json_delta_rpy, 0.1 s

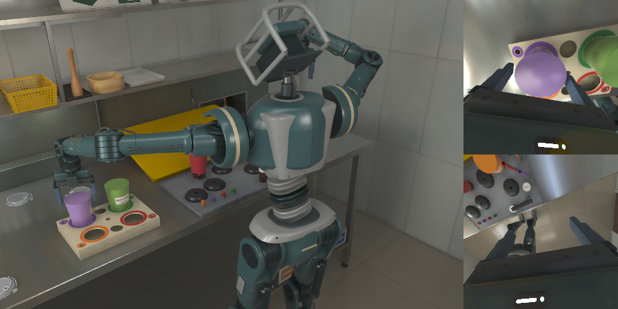R 401 -338 434, 0 0 -100, 0 -100 0, 110. L 425 612 130, 0 0 -100, -22 -97 0, 104. Base. Camera -964 744 902, 79 -44 -43, -49 -87 -2

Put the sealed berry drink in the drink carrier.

{"left": {"position": {"x": 0.6, "y": -1.3, "z": 10.3}}}
